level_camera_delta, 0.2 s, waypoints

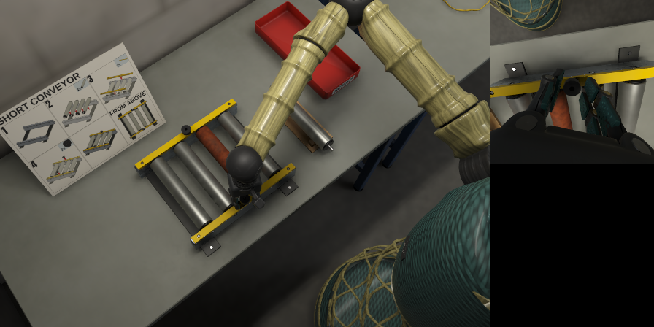R -10 1262 462, 0 100 0, -97 -1 -24, 39. Base. Camera 1371, -1 91 41, 100 1 0

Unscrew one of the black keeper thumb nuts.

R501499500500552500500 B500500500
